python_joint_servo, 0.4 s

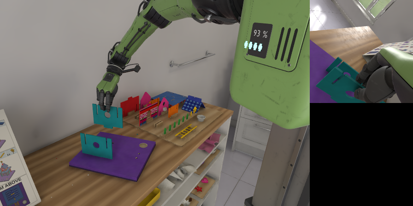R joints -60 84 49 67 38, 212 -630 1062, 14 -4 -99, 63 77 6, 0, tips 15 39 124, 24 54 126, 6 54 125, -10 42 56. Torso joints 933. Base. Camera 359 197 1439, -36 -85 -39, -92 38 3
arm.servo_j([-1.047, 1.460, 0.860, 1.166, 0.659])
arm.gripper.move(0.000)
arm.move_thumb(0.015, 0.039, 0.124)
arm.move_index(0.024, 0.054, 0.126)
arm.move_middle(0.006, 0.054, 0.125)
arm.move_ring(-0.010, 0.042, 0.056)
torso.move(0.933)
base.move(0.000, 0.000, 0.000)

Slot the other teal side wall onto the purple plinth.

arm.servo_j([-1.046, 1.463, 0.851, 1.177, 0.664])
arm.move_thumb(0.016, 0.050, 0.120)
arm.move_index(0.023, 0.048, 0.123)
arm.move_middle(0.006, 0.050, 0.123)
torso.move(0.916)
